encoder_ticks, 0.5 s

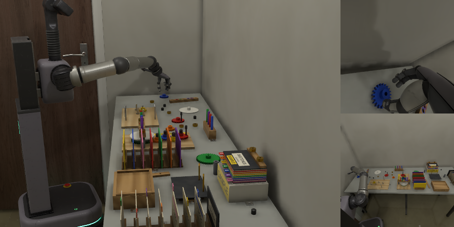R joints 101 6 70 53 89 51 -142, 669 52 51, -1 -1 -100, 97 24 -1, 37, tips 13 14 105, 20 64 105, 5 64 105, -8 34 55. Torso joints 600. Base. Camera -191 -2179 655, 36 88 -30, 93 -38 -1
3201,2118,2843,2647,3057,2634,431,37,13,14,105,20,64,105,5,64,105,-8,34,55,600,0,0,2048

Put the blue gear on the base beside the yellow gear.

3191,2110,2844,2629,3057,2624,417,37,13,14,105,20,63,105,5,64,105,-8,34,55,600,0,0,2048
